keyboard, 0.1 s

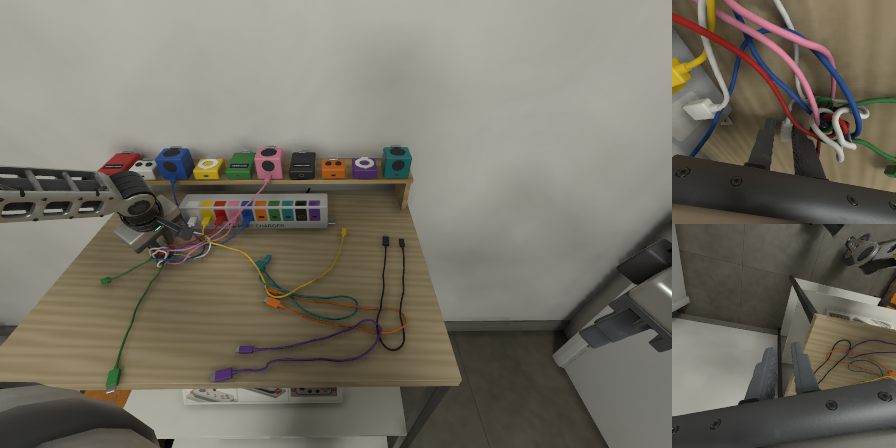R 300 310 165, -8 98 16, -90 0 -44, 19. L -398 486 474, -24 91 34, -53 17 -83, 21. Base. Head 25 42. Camera 504, 0 67 74, 100 0 0

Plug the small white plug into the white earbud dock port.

L> a1 s1 i2 q1 l1 x21
